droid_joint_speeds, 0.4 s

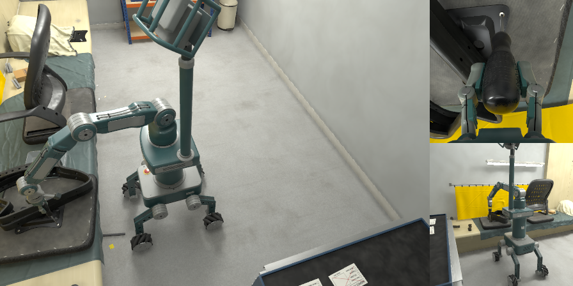R joints -14 72 61 0 47 24, 646 157 266, 0 0 -100, 17 99 0, 31. Base. Camera 192 1013 1569, -28 -59 -75, -94 33 9

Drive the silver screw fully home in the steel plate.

[0.00, 0.03, -0.07, 0.00, 0.06, -2.16, 1.00, 0.000, 0.000, 0.000]
